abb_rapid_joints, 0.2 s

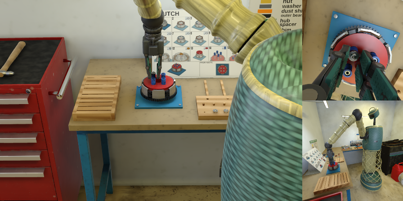R joints 121 10 -49 97 54 -47 -10, 603 -691 116, 0 1 -100, -95 -32 -1, 22. Torso joints 725. Base. Camera 103 688 895, 30 -80 -53, -94 -33 -3
MoveAbsJ [121.3,10.3,-48.8,97.5,54.2,-46.8,-9.7], vmax, fine, tool0;
g_MoveTo 22.0;
Set_torso [724.6];
Set_base [0.0,0.0,0.0];

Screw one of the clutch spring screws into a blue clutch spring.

MoveAbsJ [119.8,11.9,-50.0,93.9,53.8,-48.7,-9.0], vmax, fine, tool0;
g_MoveTo 21.4;
